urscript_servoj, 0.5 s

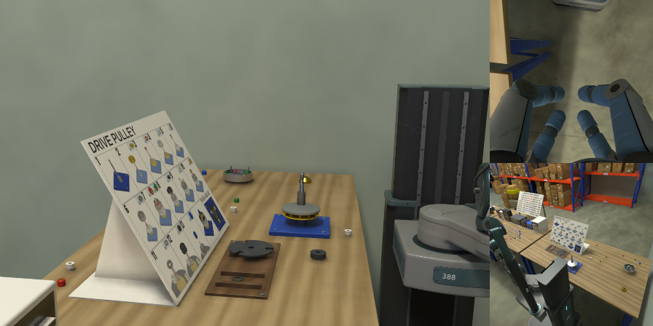R joints -28 30 24 66 54 90 -109, 599 -2 182, -1 0 -100, 61 79 -1, 32, tips 0 -26 158, 26 0 157, 0 26 158, -25 0 157. Torso joints 535. Base. Camera 1387 -282 473, -97 -14 -21, -15 99 1
servoj([-0.4851, 0.5281, 0.4246, 1.1580, 0.9453, 1.5650, -1.8994])
rq_move(203)
set_thumb([0.000, -0.026, 0.158])
set_index([0.026, 0.000, 0.157])
set_middle([0.000, 0.026, 0.158])
set_ring([-0.025, 0.000, 0.157])
set_torso([0.535])
set_base([0.000, 0.000, 0.0000])

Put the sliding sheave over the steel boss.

servoj([-0.4844, 0.5250, 0.4246, 1.1581, 0.9449, 1.5640, -1.8963])
set_index([0.025, 0.000, 0.157])
set_middle([0.000, 0.025, 0.158])
set_ring([-0.026, 0.000, 0.158])
set_base([-0.155, 0.012, -0.1677])
